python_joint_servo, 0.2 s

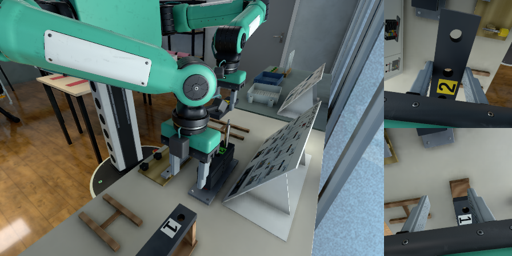R joints 99 31 -113 86 -84 75 -48, 663 -191 157, 1 -6 -100, 98 18 0, 59. L joints 99 31 -105 107 -86 82 -5, 539 110 188, -2 7 -100, -98 -18 0, 45. Torso joints 570. Base. Camera 875 -400 462, -59 61 -53, 72 70 1
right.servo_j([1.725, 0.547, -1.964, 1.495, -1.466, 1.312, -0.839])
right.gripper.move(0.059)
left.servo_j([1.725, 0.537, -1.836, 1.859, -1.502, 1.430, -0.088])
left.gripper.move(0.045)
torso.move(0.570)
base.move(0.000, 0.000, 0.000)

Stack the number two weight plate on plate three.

right.servo_j([1.727, 0.602, -1.967, 1.433, -1.458, 1.321, -0.954])
left.servo_j([1.753, 0.434, -1.796, 1.742, -1.444, 1.468, -0.108])
left.gripper.move(0.032)
